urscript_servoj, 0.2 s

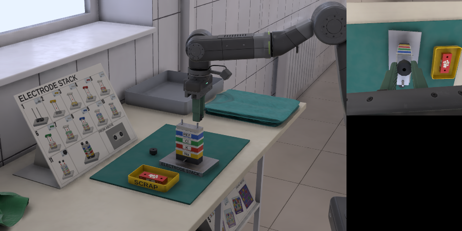R joints 1 31 64 0 84 -165, 596 -70 180, 0 0 -100, 26 96 0, 24. Torso joints 374. Camera 446 1399 739, 14 -92 -35, -99 -15 0
servoj([0.0095, 0.5465, 1.1183, -0.0002, 1.4725, -2.8835])
rq_move(199)
set_torso([0.374])

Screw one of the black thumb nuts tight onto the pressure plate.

servoj([0.0106, 0.5527, 1.1228, -0.0002, 1.4622, -2.8845])
rq_move(212)
